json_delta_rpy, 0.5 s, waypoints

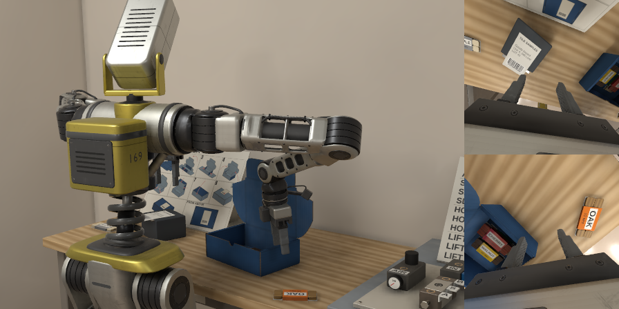R 275 -283 96, 10 -6 -99, -71 -70 -3, 62. L 401 193 203, 0 0 -100, -4 -100 0, 62. Base. Camera -1141 -1015 617, 84 52 -17, 52 -85 -2

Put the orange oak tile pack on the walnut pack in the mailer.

{"right": {"position": {"x": -71.5, "y": -78.3, "z": -15.2}, "rotation": {"roll": 3.4, "pitch": 5.9, "yaw": -19.8}}, "left": {"position": {"x": 0.0, "y": 0.1, "z": 0.0}, "rotation": {"roll": 0.1, "pitch": 0.0, "yaw": 0.0}}, "base": {"forward": 0.1, "left": 0.0, "turn_left": 0.0}}
